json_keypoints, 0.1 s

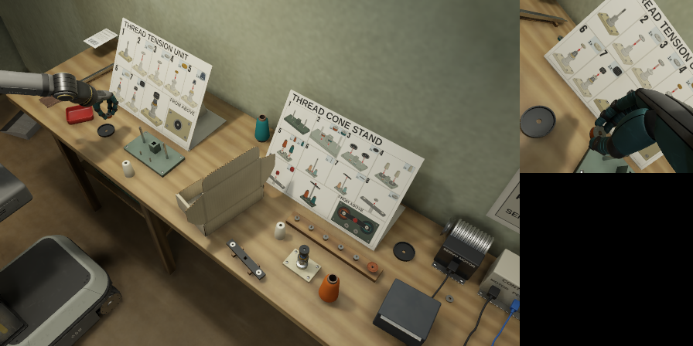R 482 -169 128, 0 0 -100, 100 8 0, 14, tips 12 25 105, 20 51 105, 6 52 105. Base. Camera -24 -1200 1108, 49 40 -78, 63 -78 0
{"arm": {"points": [482.5, -168.8, 248.2, 465.4, -170.4, 128.2, 498.9, -167.8, 128.1], "thumb": [12.4, 25.3, 105.0], "index": [19.9, 51.0, 105.4], "middle": [5.7, 51.7, 105.2]}, "base": [0.0, 0.0, 0.000]}

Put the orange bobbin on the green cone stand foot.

{"arm": {"points": [476.8, -207.8, 247.5, 466.5, -210.0, 127.6, 486.6, -206.3, 127.5], "thumb": [13.5, 35.5, 102.3], "index": [18.7, 45.3, 103.6], "middle": [5.4, 47.6, 103.8]}, "base": [-0.1, 0.2, 0.000]}
